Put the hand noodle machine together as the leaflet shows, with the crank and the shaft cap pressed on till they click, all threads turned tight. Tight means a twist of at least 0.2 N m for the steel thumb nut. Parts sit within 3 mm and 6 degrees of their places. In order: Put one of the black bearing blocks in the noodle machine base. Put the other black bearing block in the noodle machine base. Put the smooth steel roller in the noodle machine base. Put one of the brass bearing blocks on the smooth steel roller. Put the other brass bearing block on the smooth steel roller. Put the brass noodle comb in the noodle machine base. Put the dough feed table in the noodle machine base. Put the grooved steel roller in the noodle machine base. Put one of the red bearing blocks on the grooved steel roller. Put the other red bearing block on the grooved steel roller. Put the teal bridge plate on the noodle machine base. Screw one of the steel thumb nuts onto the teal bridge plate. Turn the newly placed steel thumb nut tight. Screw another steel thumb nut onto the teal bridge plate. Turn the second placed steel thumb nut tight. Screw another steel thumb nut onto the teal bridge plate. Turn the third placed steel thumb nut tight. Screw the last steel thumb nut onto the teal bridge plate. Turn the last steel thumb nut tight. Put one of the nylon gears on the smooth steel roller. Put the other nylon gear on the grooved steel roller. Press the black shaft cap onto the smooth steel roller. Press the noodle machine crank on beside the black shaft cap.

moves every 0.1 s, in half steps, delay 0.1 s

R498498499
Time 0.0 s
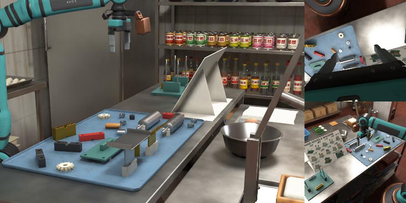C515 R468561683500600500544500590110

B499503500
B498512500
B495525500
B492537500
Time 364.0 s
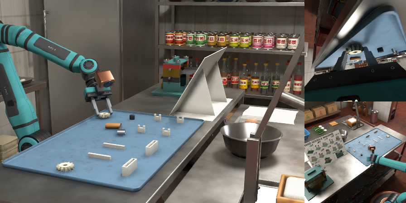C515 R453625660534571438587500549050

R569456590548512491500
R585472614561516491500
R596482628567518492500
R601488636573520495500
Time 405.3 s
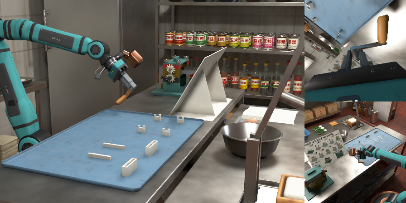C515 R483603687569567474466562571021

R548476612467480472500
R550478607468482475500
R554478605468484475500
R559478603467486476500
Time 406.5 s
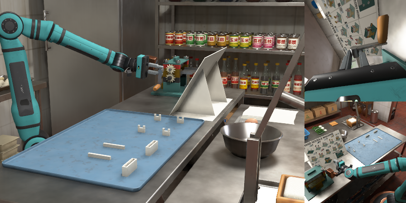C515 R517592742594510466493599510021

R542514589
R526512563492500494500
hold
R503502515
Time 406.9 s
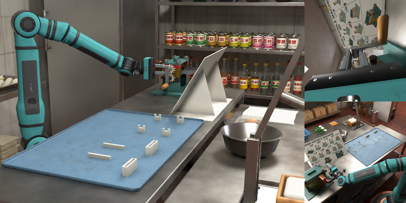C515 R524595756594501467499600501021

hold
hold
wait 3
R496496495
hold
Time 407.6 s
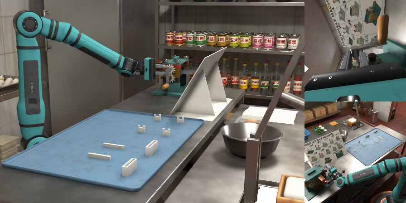C515 R525595757594500467500600500021

hold
hold
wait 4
R500496504
R503496511
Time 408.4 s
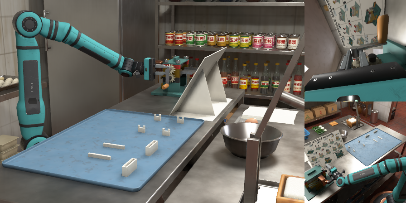C515 R524595757594500467500600500021

R505498516
R506498519
R504498518
R504496518
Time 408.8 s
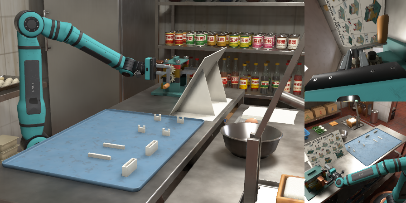C515 R526595759594500466500600500021

R503496513
R503496511498498499500
hold
hold
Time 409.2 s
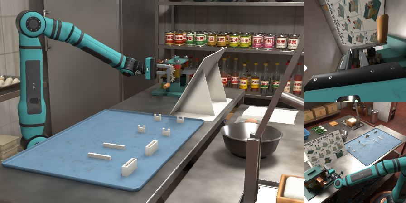C515 R526595762594500467500600500021

hold
R500496504
R503496508
R503496513500500500500
R503496513
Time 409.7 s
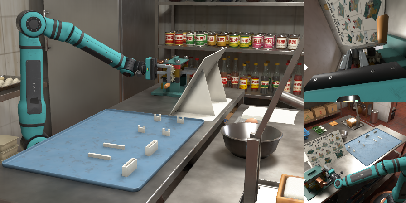C515 R526595762594500467500600500021

hold
hold
R502496501
R500496496
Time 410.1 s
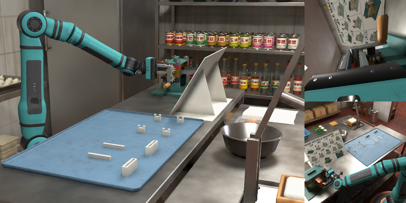C515 R526595763594500466500600500021

R497496492
R497496489
hold
hold
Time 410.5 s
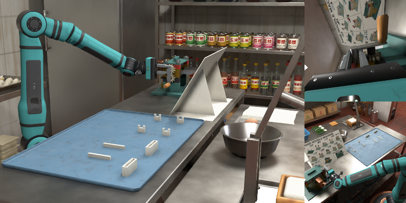C515 R526595763594500467500600500021

hold
hold
hold
R497496494
R497496492
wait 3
R499496497
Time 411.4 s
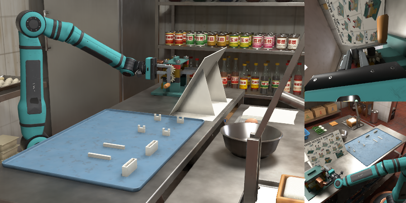C515 R526595762595500467500600500021

R501496503
R502496505
R503496506
R503496506
hold
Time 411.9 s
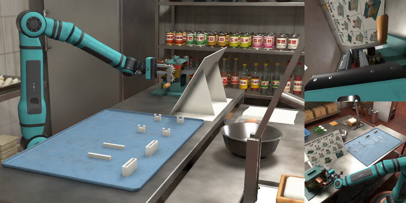C515 R526595763594501467499600500021

hold
R500496500
R501496498
hold
R500496500500500500510
R500496500500500500509
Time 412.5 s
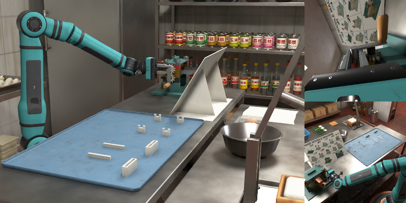C515 R526595763594500467499600500023

hold
hold
R494496499
R479496505
R460496511
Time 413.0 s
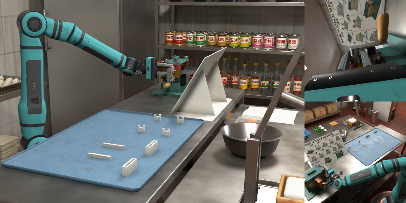C515 R527595763594501467499600500030

R438492520500500500503
R425484524500500500520
R419462526
R421436527500500500519
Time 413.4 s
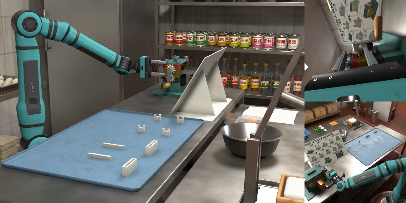C515 R517594766594501467499600500050

R424416526
R430410522500500500510
R441420519
R454434515
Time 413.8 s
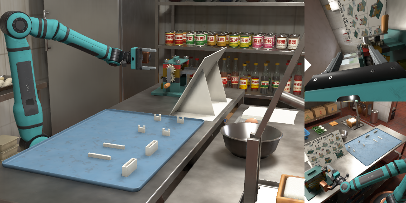C515 R505581770594501467499600500080

R470458509
hold
hold
hold
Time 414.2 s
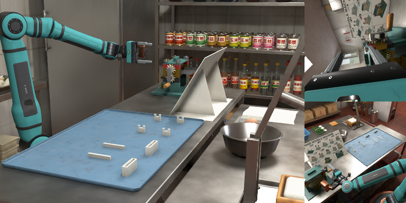C515 R501575772594501467499600500080

hold
hold
hold
hold
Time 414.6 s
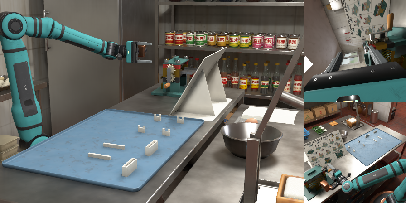C515 R501575772594501467499600500080

hold
hold
hold
hold
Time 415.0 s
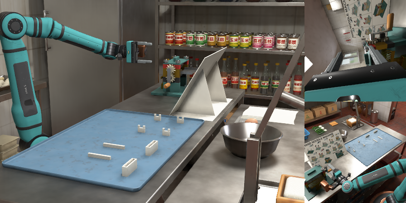C515 R501575772594501467499600500080

done
